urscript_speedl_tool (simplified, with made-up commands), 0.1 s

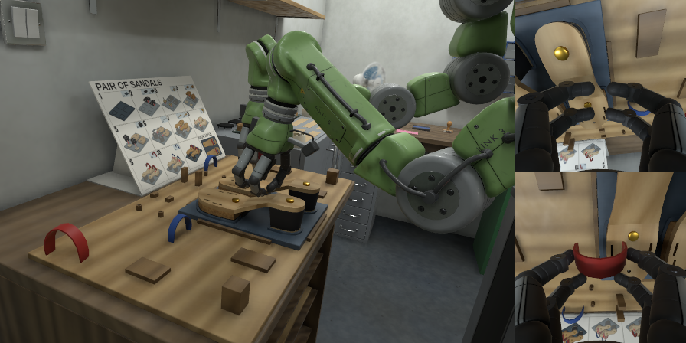R 16 265 854, 0 100 0, -43 0 -90, 61, tips 18 -38 147, 18 39 147, -18 27 146, -18 -27 146. L 19 259 634, -17 98 8, -58 -3 -81, 13, tips 19 15 131, 18 -14 130, -18 -14 131, -18 15 131. Base. Camera 365, 2 33 94, 100 -7 0

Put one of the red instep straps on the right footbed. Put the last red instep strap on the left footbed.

right: speedl(in_tool([-0.033, 0.140, 0.035, -0.02, 0.00, -0.06]), a=5)
right: rq_move(163)
right: set_thumb([0.000, 0.014, -0.005])
right: set_index([0.000, -0.016, -0.005])
right: set_middle([0.000, -0.016, -0.004])
right: set_ring([0.000, 0.017, -0.005])
left: speedl(in_tool([-0.137, 0.247, 0.038, 0.06, 0.18, 1.02]), a=5)
left: rq_move(227)
left: set_thumb([0.000, 0.000, 0.000])
left: set_index([0.000, 0.000, 0.000])
left: set_middle([0.000, 0.000, 0.000])
left: set_ring([0.000, 0.000, 0.000])
set_base([0.000, 0.000, 0.00])
